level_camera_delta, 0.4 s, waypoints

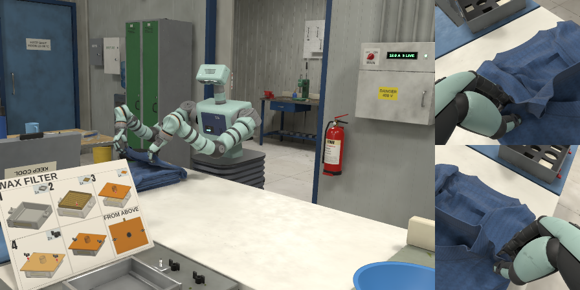R -448 448 2070, 48 88 -4, -63 30 -72, 1, tips 12 32 104, 16 45 105, 3 45 104. L -282 450 1923, -10 88 46, 63 -30 71, 1, tips 14 -34 103, 19 -47 105, 3 -49 104. Base. Camera 1386, 1 19 98, 100 -3 0

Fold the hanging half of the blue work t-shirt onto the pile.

R488500486510501492501t502516493i500489495m500496498 L488500486509500491499t501486494i498511495m500503499 B500500500
